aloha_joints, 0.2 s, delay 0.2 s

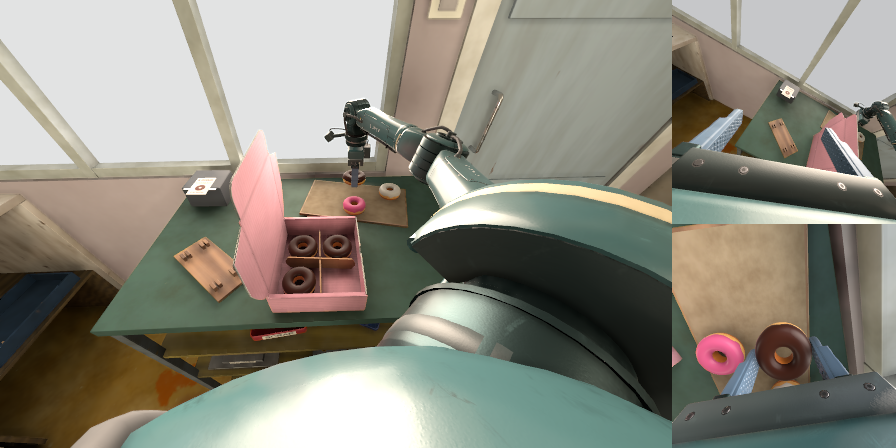R joints 72 54 -62 43 -108 92 -57, 526 -559 63, -1 -1 -100, 68 -73 0, 68. L joints 96 48 -44 117 -97 87 47, 453 139 450, 70 -45 -55, -44 -88 16, 110. Torso joints 386. Base. Head -44 44. Camera 89 -57 478, 52 -50 -69, -69 -73 0
[1.684, 0.839, -0.772, 2.040, -1.695, 1.526, 0.815, 1.00, 1.260, 0.937, -1.082, 0.754, -1.882, 1.604, -0.987, 0.62, 0.386, 0.000, 0.000, 0.000, -0.759, 0.765]

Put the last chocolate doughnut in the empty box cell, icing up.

[1.684, 0.839, -0.771, 2.040, -1.695, 1.526, 0.815, 1.00, 1.170, 1.144, -1.056, 1.336, -1.795, 1.690, -0.795, 0.59, 0.386, 0.000, 0.000, 0.000, -0.759, 0.765]
